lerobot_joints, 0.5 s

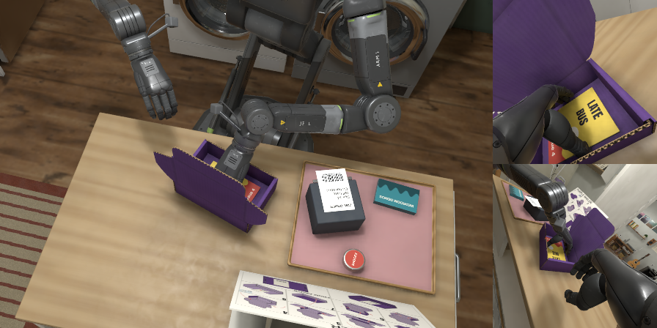R joints 36 44 -42 123 60 -59 0, 411 -78 961, 14 22 -97, 53 81 26, 30, tips 15 24 124, 21 69 125, 4 69 125, -12 70 122, -28 72 109. L joints 38 34 -57 108 17 -73 57, 482 120 839, 6 -4 -100, -100 7 -7, 96, tips 15 13 123, 21 -110 122, 4 -106 125, -13 -109 120, -27 -101 104. Torso joints 333. Base. Camera 985 388 1988, -45 -18 -87, -46 89 5
{"right_j1.pos": 36.3, "right_j2.pos": 44.3, "right_j3.pos": -41.9, "right_j4.pos": 122.9, "right_j5.pos": 60.2, "right_j6.pos": -59.0, "right_j7.pos": -0.1, "right_grip.pos": 31, "right_thumb_x.pos": 14.8, "right_thumb_y.pos": 24.4, "right_thumb_z.pos": 124.2, "right_index_x.pos": 21.0, "right_index_y.pos": 69.2, "right_index_z.pos": 125.1, "right_middle_x.pos": 3.7, "right_middle_y.pos": 69.4, "right_middle_z.pos": 125.2, "right_ring_x.pos": -12.3, "right_ring_y.pos": 69.9, "right_ring_z.pos": 121.8, "right_little_x.pos": -28.0, "right_little_y.pos": 71.9, "right_little_z.pos": 108.8, "left_j1.pos": 37.5, "left_j2.pos": 34.4, "left_j3.pos": -57.0, "left_j4.pos": 107.7, "left_j5.pos": 16.9, "left_j6.pos": -72.8, "left_j7.pos": 56.6, "left_grip.pos": 100, "left_thumb_x.pos": 15.0, "left_thumb_y.pos": 13.1, "left_thumb_z.pos": 122.7, "left_index_x.pos": 21.1, "left_index_y.pos": -109.5, "left_index_z.pos": 122.4, "left_middle_x.pos": 4.0, "left_middle_y.pos": -105.9, "left_middle_z.pos": 124.8, "left_ring_x.pos": -12.8, "left_ring_y.pos": -109.2, "left_ring_z.pos": 120.2, "left_little_x.pos": -27.4, "left_little_y.pos": -101.3, "left_little_z.pos": 104.0, "t1.pos": 332.6, "forward.pos": 0.0, "left.pos": 0.0, "turn_left.pos": 0.0}

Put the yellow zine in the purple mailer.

{"right_j1.pos": 36.3, "right_j2.pos": 44.3, "right_j3.pos": -41.9, "right_j4.pos": 122.9, "right_j5.pos": 60.2, "right_j6.pos": -59.0, "right_j7.pos": -0.1, "right_grip.pos": 31, "right_thumb_x.pos": 14.9, "right_thumb_y.pos": 24.7, "right_thumb_z.pos": 124.3, "right_index_x.pos": 20.9, "right_index_y.pos": 68.6, "right_index_z.pos": 125.2, "right_middle_x.pos": 3.8, "right_middle_y.pos": 68.7, "right_middle_z.pos": 125.3, "right_ring_x.pos": -12.4, "right_ring_y.pos": 69.8, "right_ring_z.pos": 121.8, "right_little_x.pos": -28.0, "right_little_y.pos": 71.7, "right_little_z.pos": 108.8, "left_j1.pos": 40.2, "left_j2.pos": 35.9, "left_j3.pos": -54.2, "left_j4.pos": 116.9, "left_j5.pos": 15.8, "left_j6.pos": -79.5, "left_j7.pos": 57.5, "left_grip.pos": 100, "left_thumb_x.pos": 15.4, "left_thumb_y.pos": 18.6, "left_thumb_z.pos": 120.5, "left_index_x.pos": 21.1, "left_index_y.pos": -108.7, "left_index_z.pos": 122.5, "left_middle_x.pos": 4.0, "left_middle_y.pos": -111.6, "left_middle_z.pos": 123.0, "left_ring_x.pos": -12.7, "left_ring_y.pos": -106.9, "left_ring_z.pos": 121.3, "left_little_x.pos": -27.4, "left_little_y.pos": -101.5, "left_little_z.pos": 104.1, "t1.pos": 332.7, "forward.pos": 0.0, "left.pos": 0.0, "turn_left.pos": 0.0}
